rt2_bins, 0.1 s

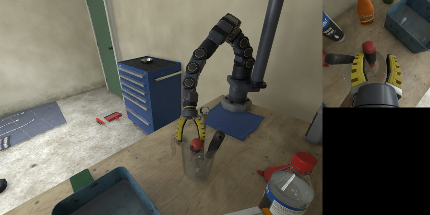R 311 507 173, 1 72 -70, 100 -5 -4, 48. Camera 342 891 496, 12 -87 -49, -99 -10 -6

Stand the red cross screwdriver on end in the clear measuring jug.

0 128 126 130 128 128 128 121
